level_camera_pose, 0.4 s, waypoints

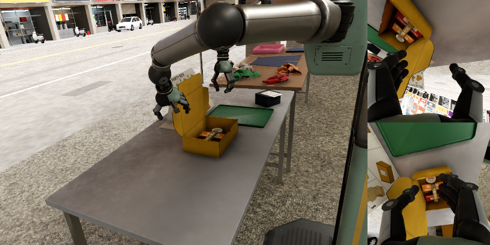R 168 391 1325, -5 99 -10, 81 -1 -59, 41, tips 0 -30 145, 23 29 147, 0 29 147, -23 29 147. L -81 373 1001, 7 81 58, -94 25 -23, 90, tips 0 55 145, 23 -53 147, 0 -53 147, -23 -53 147. Base. Camera 614, -4 39 92, 100 9 0
R542598581495599490581499441041t500500500i500500500m500500500r500500500 L480593500507581558406525477090t500500500i500500500m500500500r500500500 B500500500

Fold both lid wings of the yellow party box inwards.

R540597587486597479570495429047t500497500i500503500m500503500r500503500 L480593500507581558406525477091
